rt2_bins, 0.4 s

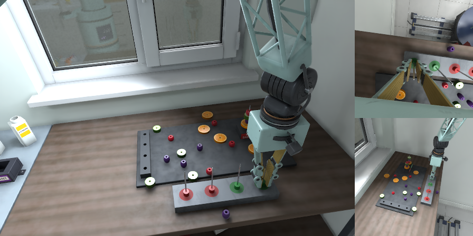R 721 -417 58, 0 0 -100, -53 85 0, 17. Base. Camera 218 -412 659, 69 38 -61, 43 -90 -7

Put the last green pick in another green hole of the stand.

0 128 128 128 128 128 128 214 128 128 128
